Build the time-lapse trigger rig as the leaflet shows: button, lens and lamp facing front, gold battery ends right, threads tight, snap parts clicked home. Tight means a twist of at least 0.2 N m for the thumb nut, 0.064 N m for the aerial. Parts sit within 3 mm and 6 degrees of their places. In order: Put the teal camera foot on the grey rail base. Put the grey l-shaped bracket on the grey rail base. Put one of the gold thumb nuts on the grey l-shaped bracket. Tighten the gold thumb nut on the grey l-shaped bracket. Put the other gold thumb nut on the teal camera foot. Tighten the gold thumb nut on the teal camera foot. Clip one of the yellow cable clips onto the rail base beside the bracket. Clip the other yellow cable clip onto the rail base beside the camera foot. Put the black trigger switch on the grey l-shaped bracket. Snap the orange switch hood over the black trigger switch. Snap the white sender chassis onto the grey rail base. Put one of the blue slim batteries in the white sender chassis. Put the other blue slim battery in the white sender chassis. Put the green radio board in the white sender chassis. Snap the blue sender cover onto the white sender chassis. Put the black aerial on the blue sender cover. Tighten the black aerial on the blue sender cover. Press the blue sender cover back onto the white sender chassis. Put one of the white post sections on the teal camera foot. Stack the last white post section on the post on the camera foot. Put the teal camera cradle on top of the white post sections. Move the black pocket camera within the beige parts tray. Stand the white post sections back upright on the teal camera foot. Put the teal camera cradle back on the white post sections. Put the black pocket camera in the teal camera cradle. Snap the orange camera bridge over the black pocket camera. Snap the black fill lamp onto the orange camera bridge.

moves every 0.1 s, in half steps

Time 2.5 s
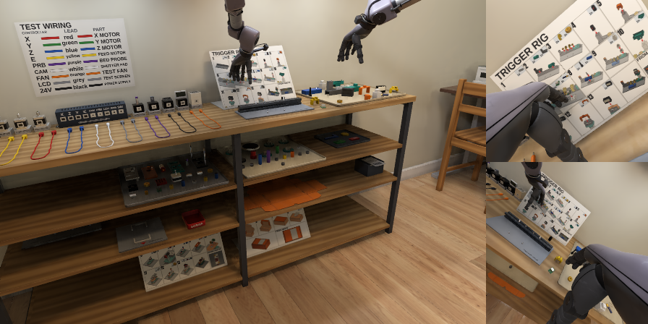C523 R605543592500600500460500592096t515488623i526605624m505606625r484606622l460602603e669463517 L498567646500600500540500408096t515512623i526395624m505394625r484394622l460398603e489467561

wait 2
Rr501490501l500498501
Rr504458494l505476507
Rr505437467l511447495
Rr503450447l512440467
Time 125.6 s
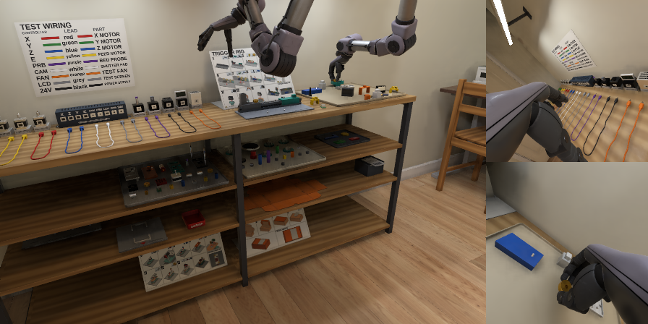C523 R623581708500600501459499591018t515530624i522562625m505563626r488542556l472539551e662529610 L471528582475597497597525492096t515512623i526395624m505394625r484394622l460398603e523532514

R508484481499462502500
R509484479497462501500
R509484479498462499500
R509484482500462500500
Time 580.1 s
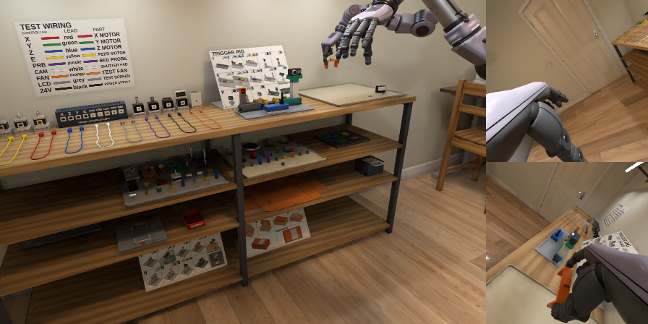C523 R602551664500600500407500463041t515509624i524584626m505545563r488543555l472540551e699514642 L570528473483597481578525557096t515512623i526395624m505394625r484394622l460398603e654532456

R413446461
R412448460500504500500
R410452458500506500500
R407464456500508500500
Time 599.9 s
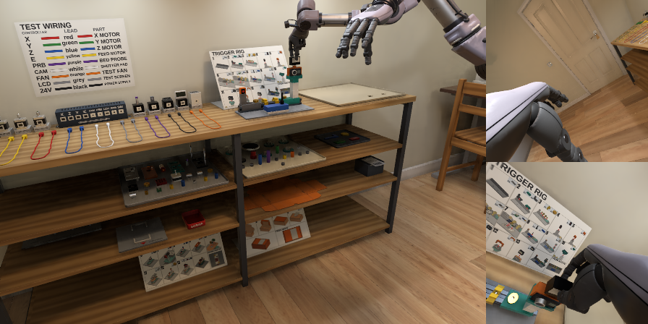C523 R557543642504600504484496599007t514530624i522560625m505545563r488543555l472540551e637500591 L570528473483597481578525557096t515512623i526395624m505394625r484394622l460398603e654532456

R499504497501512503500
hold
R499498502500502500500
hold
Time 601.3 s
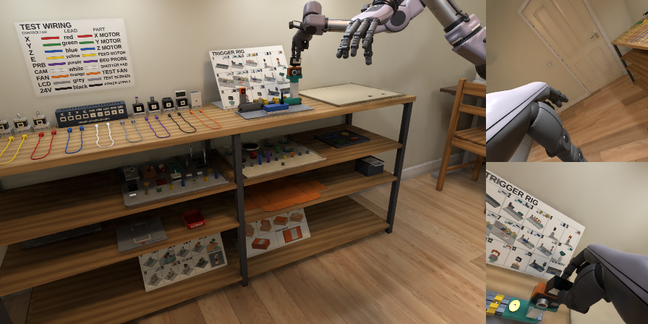C523 R558544641492599510489490599007t514530624i522560625m505545563r488543555l472540551e642508588 L570528473483597481578525557096t515512623i526395624m505394625r484394622l460398603e654532456

R496502502
R493502503
hold
R497500501498500499500
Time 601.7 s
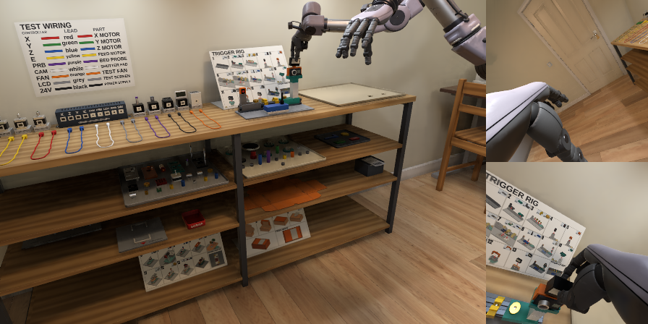C523 R557544642492599510489489599007t514530624i522560625m505545563r488543555l472540551e642507588 L570528473483597481578525557096t515512623i526395624m505394625r484394622l460398603e654532456

R497502501497500493500
R496504502495500490500
R497502501495500492500
R500500500
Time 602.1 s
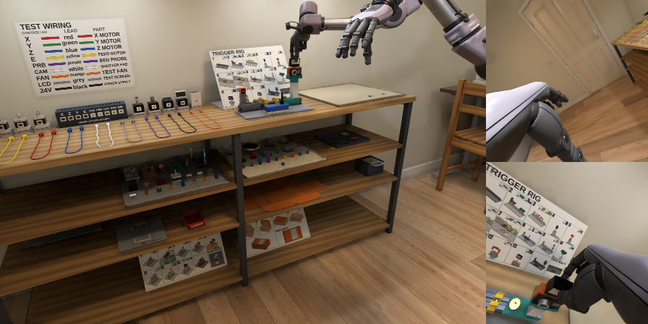C523 R557545642497600507489493599007t514530624i522560625m505545563r488543555l472540551e639504589 L570528473483597481578525557096t515512623i526395624m505394625r484394622l460398603e654532456

hold
hold
R498502503496500495500
R496506502495500490500
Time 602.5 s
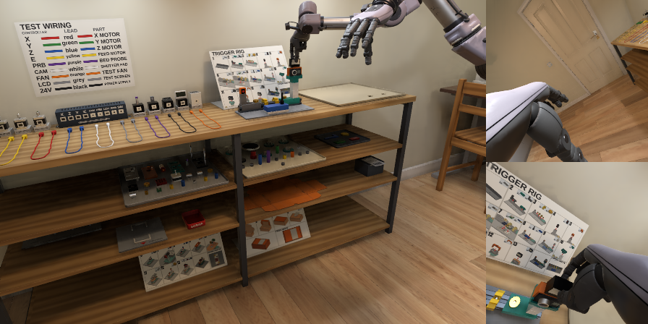C523 R557545642499600505489495599007t514530624i522560625m505545563r488543555l472540551e638503590 L570528473483597481578525557096t515512623i526395624m505394625r484394622l460398603e654532456

R496506502
R500508500
R502508501
R500510500498500499500
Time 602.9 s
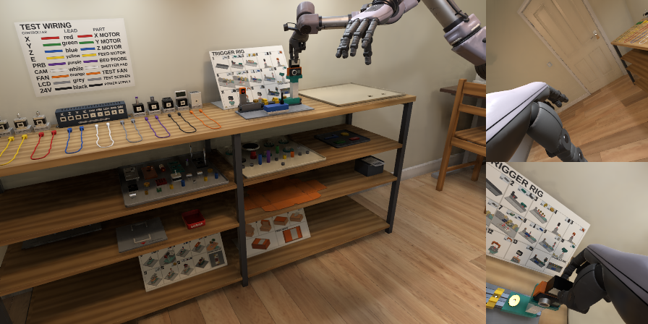C523 R556546642502600505489495599007t514530624i522560625m505545563r488543555l472540551e637500591 L570528473483597481578525557096t515512623i526395624m505394625r484394622l460398603e654532456

Rt508528489
R503508499
R504504498
R503500499
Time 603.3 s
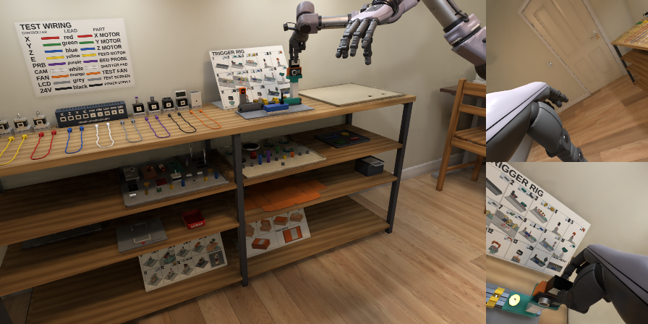C523 R556546642502600504489496599007t515530624i522560625m505545563r488543555l472540551e636500591 L570528473483597481578525557096t515512623i526395624m505394625r484394622l460398603e654532456

R501496498
R500494500
hold
hold
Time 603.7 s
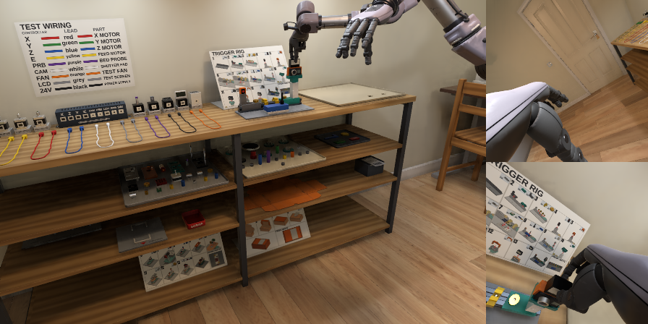C523 R556545642502600504489496599007t516530624i522560625m505545563r488543555l472540551e636500591 L570528473483597481578525557096t515512623i526395624m505394625r484394622l460398603e654532456

hold
R500498500502492501500
R500498500502486501500t505528489
R501502498
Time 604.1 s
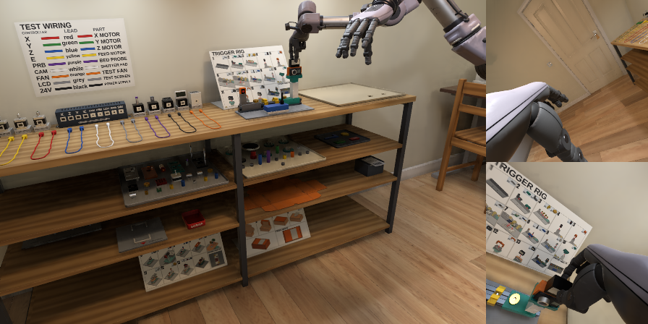C523 R557545642502600505483496598007t516530624i522560625m505545563r488543555l472540551e638502590 L570528473483597481578525557096t515512623i526395624m505394625r484394622l460398603e654532456

R500502500500496500500
R500502500
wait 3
Rt503514496i499486495
Rt501500500i500499500
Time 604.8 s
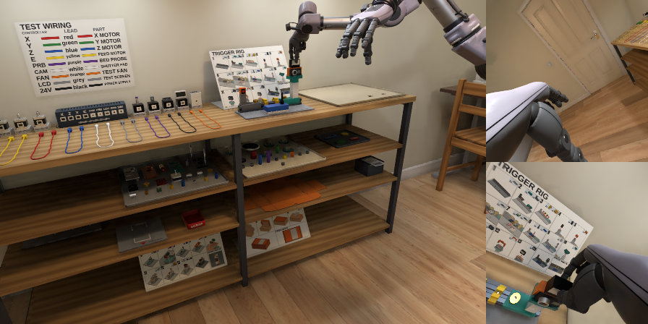C523 R557546642502600505482496598008t515530624i522561625m505545563r488543555l472540551e638503590 L570528473483597481578525557096t515512623i526395624m505394625r484394622l460398603e654532456

Rt500499500i500501500
hold
Rt500500499
Rt500499500i500501500
Rt500496500i500505500m500500501
Rt500492500i501510499m500499505r500498505l500499504
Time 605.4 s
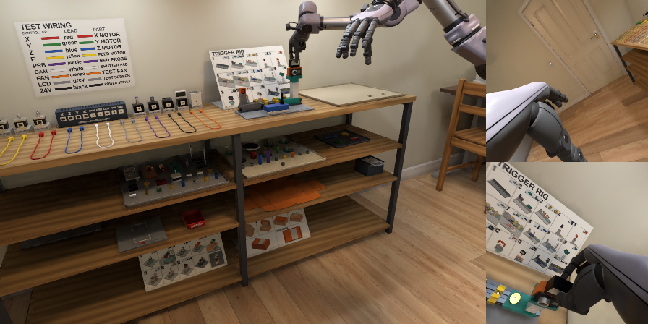C523 R556545642501600505482496598013t515527624i522564626m505545563r488543555l472540551e638503590 L570528473483597481578525557096t515512623i526395624m505394625r484394622l460398603e654532456

Rt500491500i501511500m500500506r500499505l501498505
Rt500492500i501509500m500500506r500499505l501498506
Rm500500506r500499505l500499505
Rm500499505r500499505
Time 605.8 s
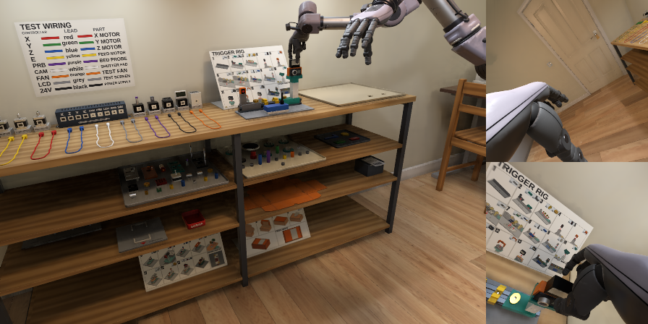C523 R557545642501600505482496598027t515518624i523575625m505544569r488542561l473537557e638503590 L570528473483597481578525557096t515512623i526395624m505394625r484394622l460398603e654532456

Rr500499504
Rm500500502l500500501
hold
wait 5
R500488500
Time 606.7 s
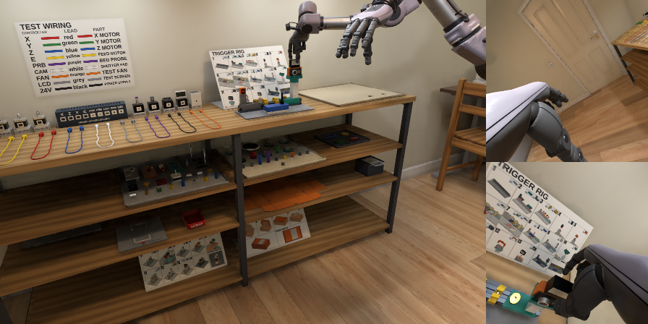C523 R557545642502600505482496598029t515516624i523576625m505544574r489540566l473537559e638503590 L570528473483597481578525557096t515512623i526395624m505394625r484394622l460398603e654532456

R500468500
R503446499
R509436501
R531444503
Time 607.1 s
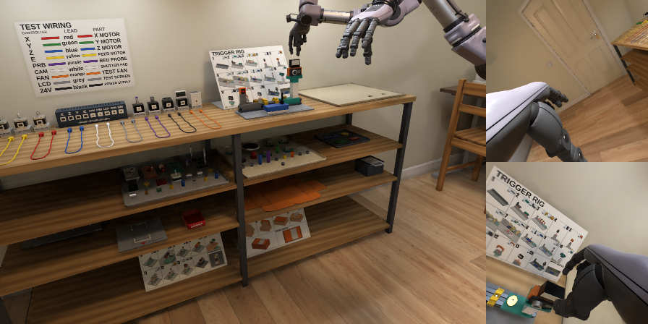C523 R557536642501600505482496598029t515516624i523576625m505544574r489540566l473537559e638502590 L570528473483597481578525557096t515512623i526395624m505394625r484394622l460398603e654532456

R567460507
R597478508
R609486509
R609488509
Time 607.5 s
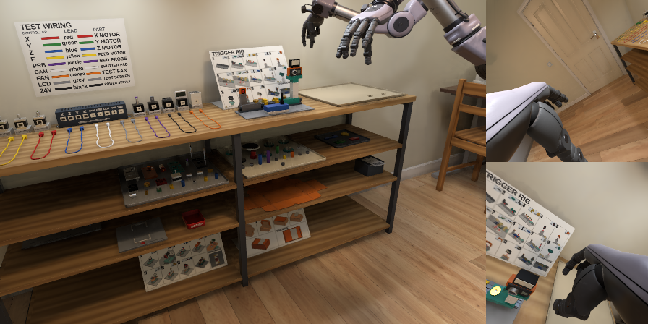C523 R575529643501600505482495598029t515516624i523576625m505544574r489540566l473537559e649515589 L570528473483597481578525557096t515512623i526395624m505394625r484394622l460398603e654532456

R606488509
R590490508
R567492507
R538496503
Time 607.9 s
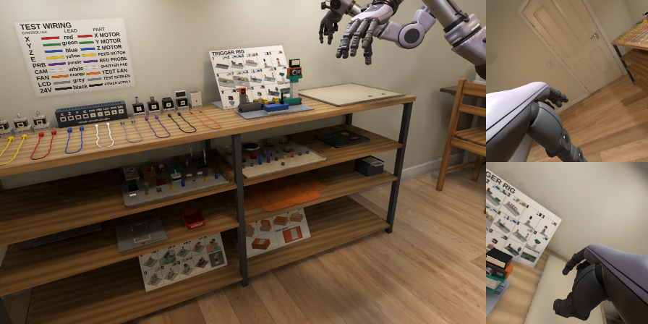C523 R594527645501600505482495598029t515516624i523576625m505544574r489540566l473537559e660524590 L570528473483597481578525557096t515512623i526395624m505394625r484394622l460398603e654532456

R518498502
hold
hold
hold
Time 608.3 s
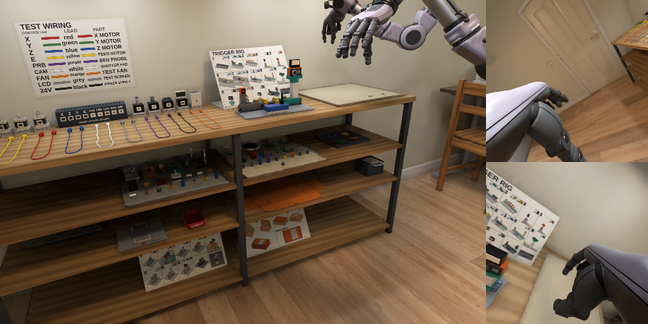C523 R596527645501600505482496598029t515516624i523576625m505544574r489540566l473537559e661525591 L570528473483597481578525557096t515512623i526395624m505394625r484394622l460398603e654532456

hold
hold
hold
hold
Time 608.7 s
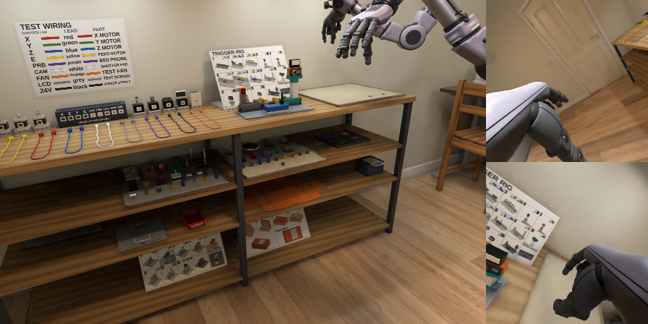C523 R596527645502600505482496598029t515516624i523576625m505544574r489540566l473537559e661524591 L570528473483597481578525557096t515512623i526395624m505394625r484394622l460398603e654532456

hold
hold
hold
hold
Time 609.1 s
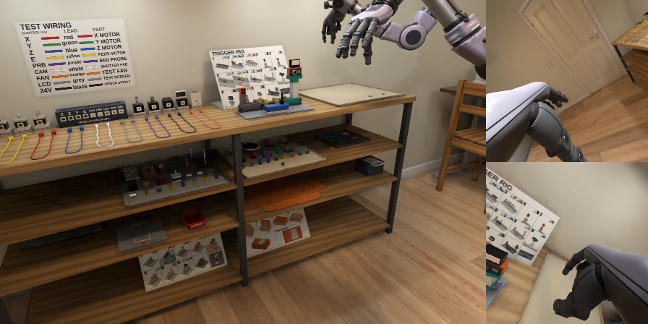C523 R596527645502600505482496598029t515516624i523576625m505544574r489540566l473537559e661524591 L570528473483597481578525557096t515512623i526395624m505394625r484394622l460398603e654532456

done
